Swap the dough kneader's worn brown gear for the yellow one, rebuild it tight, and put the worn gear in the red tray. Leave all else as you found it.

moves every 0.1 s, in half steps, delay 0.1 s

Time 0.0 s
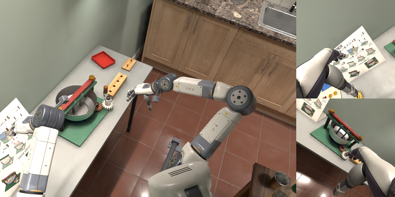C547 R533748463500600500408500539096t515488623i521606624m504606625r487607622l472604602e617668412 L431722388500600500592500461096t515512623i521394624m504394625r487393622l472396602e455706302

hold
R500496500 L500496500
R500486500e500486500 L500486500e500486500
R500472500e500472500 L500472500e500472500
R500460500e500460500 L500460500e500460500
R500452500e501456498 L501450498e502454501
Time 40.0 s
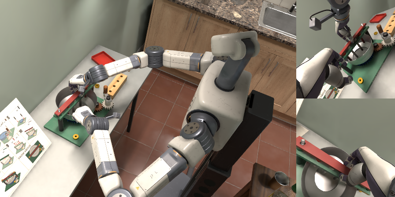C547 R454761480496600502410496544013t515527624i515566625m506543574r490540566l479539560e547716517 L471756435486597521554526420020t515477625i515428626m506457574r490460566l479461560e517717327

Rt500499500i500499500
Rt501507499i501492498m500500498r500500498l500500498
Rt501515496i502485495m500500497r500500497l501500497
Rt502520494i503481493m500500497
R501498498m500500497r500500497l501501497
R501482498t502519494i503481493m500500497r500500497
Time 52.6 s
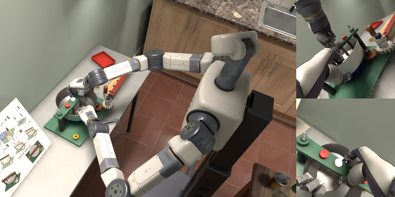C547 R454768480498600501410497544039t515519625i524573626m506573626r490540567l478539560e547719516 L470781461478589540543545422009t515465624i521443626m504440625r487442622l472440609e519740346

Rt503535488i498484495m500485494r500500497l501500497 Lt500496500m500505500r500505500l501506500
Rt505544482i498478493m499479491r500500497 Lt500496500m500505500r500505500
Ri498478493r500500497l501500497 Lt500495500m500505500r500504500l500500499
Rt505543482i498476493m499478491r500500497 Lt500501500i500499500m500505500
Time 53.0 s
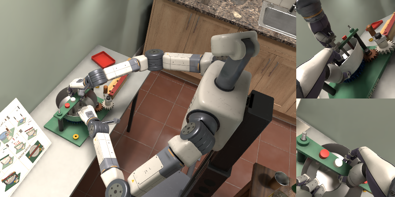C547 R454769480498600501410498544035t515522624i524572625m506573625r490540564l479539557e547719516 L471781461478589540543545422003t515462625i521442625m504445625r487447622l472444610e518740346

Rr500500497l500500498 Lt501489496i500504499m500501499l500502499
Rr500500497l500500498 Lt503474488i499513495m500504497r501504498l500501500
Lt505461477i499520491m501508494r501506497l501502500
Rr500501497l500501498 Lt505462476i498521489m501510494r501507497l501503499
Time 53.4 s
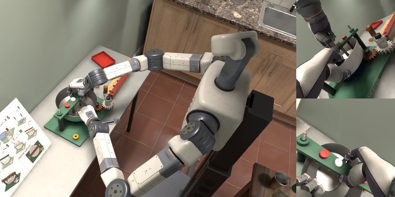C547 R454769480498600501410498544035t515522624i524572625m506572625r490540560l479539554e547719516 L471781461478589540543545422000t516458624i521443625m504448624r487448622l472443609e518740346

Lt504463477i497522489
hold
Rr500501498l500501498 Lt502464478r502507497
hold
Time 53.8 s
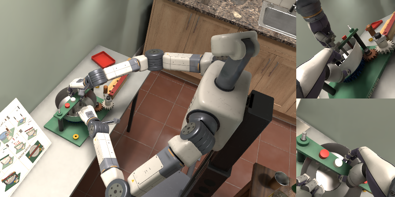C547 R454769480498600501410498544035t515522624i524572625m506572625r490541558l479540553e547719516 L471782461479589540543545422000t518457623i523443625m504449624r487448622l473445609e518740346

hold
Rr499502499l500501499
R500496500
R500484500
R498470499 Li497523489m500508496l501503499
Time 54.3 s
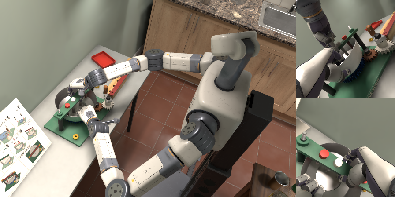C547 R454768480498600501410498544035t515522624i524572625m506572625r490543556l478542551e547719516 L470782461479589540543545422000t518457623i523443625m504449624r488448622l473445609e518740346

R499460497502500501500
R501454498
R501454498 Lt501465479l502503499
R500456500
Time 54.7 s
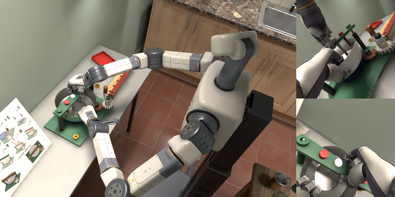C547 R454760480498600502410497544035t515522624i524572625m506572625r490543556l478542551e546716516 L471782461479589540543545422000t517457623i521444625m503449624r488448622l473445609e518740346

R500458500e495476507
R500450500e493472506
R502434501e491466505
R501416498e493460506 L500496500
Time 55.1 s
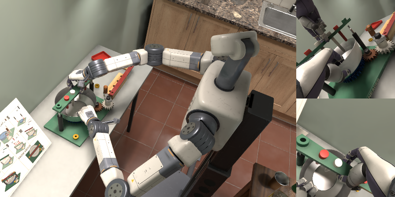C547 R454750480498600501410497544035t515522624i524572625m506572625r490543556l478542551e545711517 L470782461479589540543545422000t517457623i521444625m503449624r488448622l473445609e518740346

R501406498e490454503 L500482500
R501408498e491454501 L505466498
R501420498e494460500 L518454494502492501500
R503440499e494470498 L539454488502484501500t500466480i499524488r501507496l501502499
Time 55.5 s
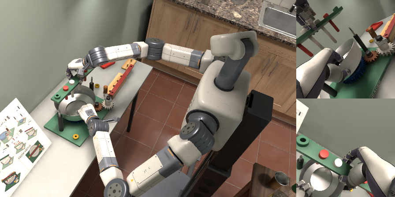C547 R453733480498600501410497544035t515522624i524572625m506572625r490543556l478542551e543702518 L471777461479589539544545422000t517457623i520443625m503449624r488449622l473445609e518739345

R505464498e498482499 L570468481499474502500e559552488
Re500492500 L591484473501466503500e583566489
L599492459501462503500
L590492440501460503500
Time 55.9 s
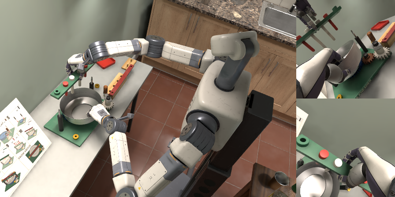C547 R454729480498600501410497544035t515522624i524572625m506572625r490543556l478542551e543700518 L487773455471590533560544433000t517457623i520443625m503449624r489450621l474446608e533751342

L576494421501458503500i499525487r500505498l499500500
L556496406501458503500
L527498399501460503500
L498500395501460503500e556484447
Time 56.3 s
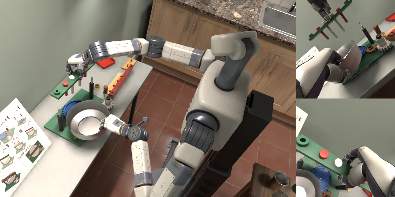C547 R454729480498600501410497544035t515522624i524572625m506572625r490543556l478542551e543700518 L498772437463590524576544453000t517457623i520443625m503449624r488450621l473445608e552755333

L470508399498460504500e539482458
L453514405498458504500t499466480r501506497l500502500e530486469
L441522411499458502500e522492483
L442528420499460502500e518500494
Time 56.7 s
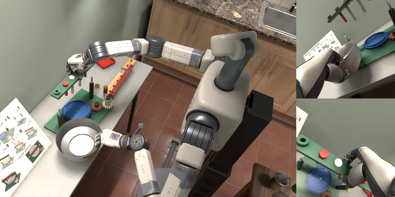C547 R454729480498600501410497544035t515522624i524572625m506572625r490543556l478542551e543700518 L489776417457590512587544477000t517457623i520443625m503449624r488450621l473446609e558752326

L450542438498464504500e519514512
L461552458498470504500t498466480l501502499e521524524
L478552476499480502500e519522521
L492544488e515514511
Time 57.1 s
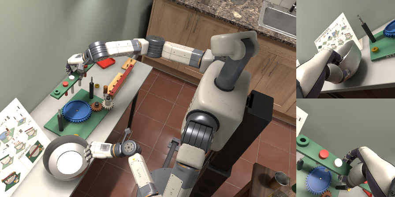C547 R454729480498600502410497544035t515522624i524572625m506572625r490543556l478542551e543700518 L481786407456590503590544495000t517457623i520443625m503450624r488450621l473447608e562755329

L500534496498498504500e511508505
L502524496
L503512499
hold
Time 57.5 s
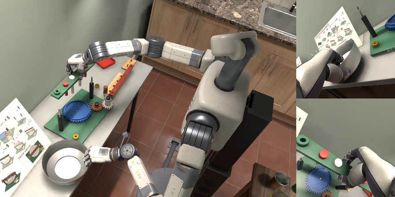C547 R454729480498600502410497544035t515522624i524572625m506572625r490543556l478542551e543700518 L480791406455589502589545496000t517457623i520443625m503449624r488450621l473447608e563756329

L502500501t497467481m502507497l499501500
hold
hold
Lm500506497l500502500
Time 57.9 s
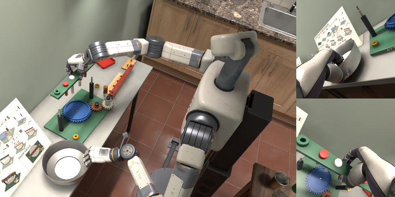C547 R454729480498600502410497544035t515522624i524572625m506572625r490543556l478542551e543700517 L480791406455589502589545496000t516457623i520443625m504449624r488450621l472447609e563756329

hold
R503494499
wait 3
L500500500t497476488i499518491m501504497r500504498
Lt499493497i500506498m500501499r500501500l500501500
Lt500501500i501499500m500499500r500499500l500499500
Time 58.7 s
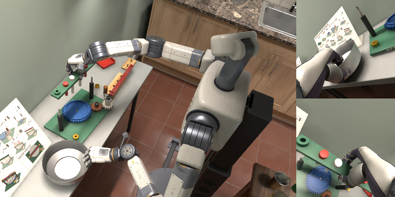C547 R454729480498600501410497544035t515522624i524572625m506572625r490543556l478542551e543700518 L480791406455589502589545496000t516458623i517443625m504448624r487450621l472447609e563756330

Lt501503500i503496500m500497500r501496500l500497500
Lt500505500i501494500m500493500r500494500l499494500
Lt499507500i501494500m500491500r500489500l501492500
Lt499507501i501497501m500494501r500492500l500492500
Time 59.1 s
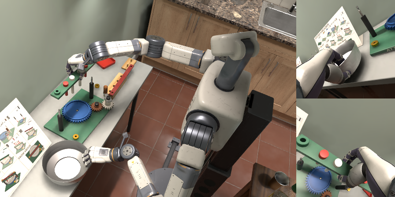C547 R454729480498600502410497544035t515522624i524572625m506572625r490543556l478542551e543700518 L480791406455589502589545496009t516464623i521437625m504442624r488443621l472442609e563756330

Lt499504501i500501500m500497501l501494500
L503496499t499509501i500495500m500492501r500491500l500490500
L504480500t499513500i500489500m500487500r500487500l500488500
L508462501t500512500m500488500r500488500l500488500
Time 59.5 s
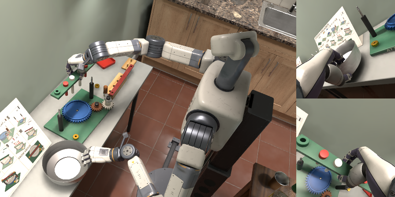C547 R454729480498600502410497544035t515522624i524572625m506572625r490543556l478542551e543700518 L481790406455589502589545496026t515474625i521432625m504432625r488432621l473430609e563756329

L510450502l500493500
L513444501
L521434502e488490493
L531428504e489492495
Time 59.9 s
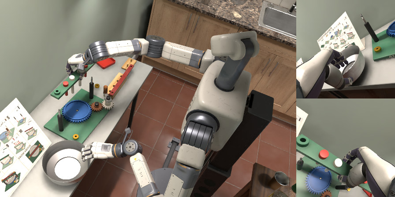C547 R454729480498600501410497544035t515522624i524572625m506572625r490543556l478542551e543700518 L484776407454589502589546496040t515481624i521426626m504426625r488425621l473423609e562755328

L538440507e496498500
L538460507
L524480504
Rt506543481i497476492
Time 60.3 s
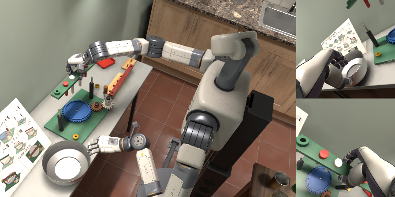C547 R454729480498600501410497544035t515522624i524572625m506572625r490543556l478542551e543700518 L490769408454589502589546496040t515481624i521426626m504426625r488425621l473423609e562755328

hold
hold
L502500501
hold
